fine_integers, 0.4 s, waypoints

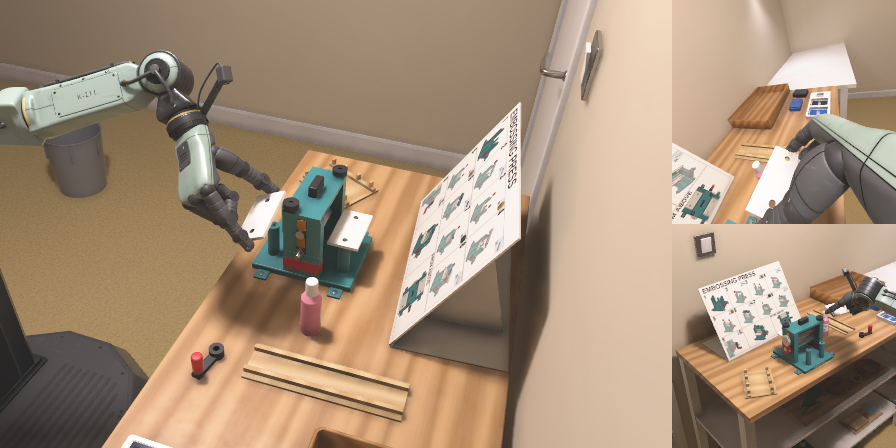R 605 48 182, 73 16 -66, 6 -98 -18, 70, tips 19 -5 149, 19 114 151, 8 54 76, -13 52 68. Camera 938 -666 774, -22 76 -61, 95 31 5
60494,4846,18163,-27044,290,-11843,6995,1935,-515,14906,1911,11403,15096,787,5377,7551,-1338,5211,6769

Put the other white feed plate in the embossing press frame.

56474,14702,15816,-28857,98,-9432,5523,1960,248,15095,1936,10655,15215,786,5376,7631,-1337,5219,6771
